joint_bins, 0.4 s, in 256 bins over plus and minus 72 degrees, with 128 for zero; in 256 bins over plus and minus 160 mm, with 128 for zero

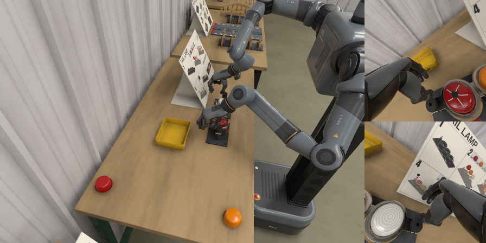R joints 87 47 -100 106 -133 67 -75, 516 -61 75, 0 0 -100, 98 -20 0, 34, tips 11 23 123, 26 74 124, 6 74 124, -13 41 67. L joints 3 40 -28 122 9 -77 51, 515 226 77, 0 1 -100, -99 -15 0, 33, tips 19 -24 123, 26 -74 124, 6 -74 125, -13 -40 66. Torso joints 704. Base. Camera 484 962 767, 15 -72 -68, -97 -24 3

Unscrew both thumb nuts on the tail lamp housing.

128 126 129 130 128 131 131 95 131 126 128 128 128 128 128 128 128 128 128 128 123 130 129 133 126 128 129 82 128 124 128 128 132 128 128 132 128 128 128 128 128 128 128 129
